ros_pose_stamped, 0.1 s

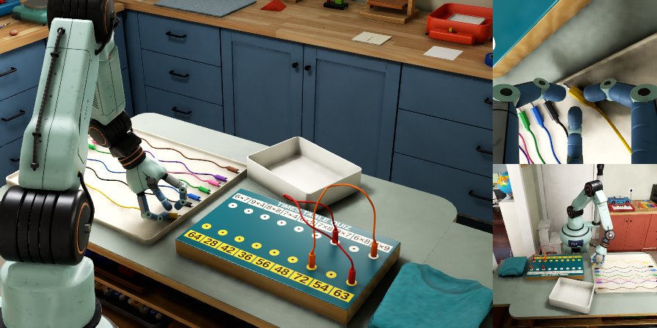R 404 140 823, 23 -43 -87, -42 76 -49, 24, tips 0 -20 132, 17 10 133, -17 10 133. Base. Camera -542 -748 1669, 71 51 -49, 57 -82 -2
pose: {position: {x: 0.4038, y: 0.1404, z: 0.8232}, orientation: {x: -0.239, y: 0.937, z: -0.247, w: 0.062}}
gripper: {position: 0.0241}
thumb: {thumb_x: 0.0000, thumb_y: -0.0202, thumb_z: 0.1323}
index: {index_x: 0.0174, index_y: 0.0101, index_z: 0.1325}
middle: {middle_x: -0.0171, middle_y: 0.0101, middle_z: 0.1326}
base: {forward: 0.0000, left: 0.0000, turn_left: 0.000}

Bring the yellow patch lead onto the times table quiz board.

pose: {position: {x: 0.4040, y: 0.1406, z: 0.8184}, orientation: {x: -0.264, y: 0.930, z: -0.245, w: 0.068}}
gripper: {position: 0.0244}
index: {index_x: 0.0179, index_y: 0.0098, index_z: 0.1321}
middle: {middle_x: -0.0170, middle_y: 0.0100, middle_z: 0.1327}
base: {forward: 0.0001, left: 0.0000, turn_left: 0.000}
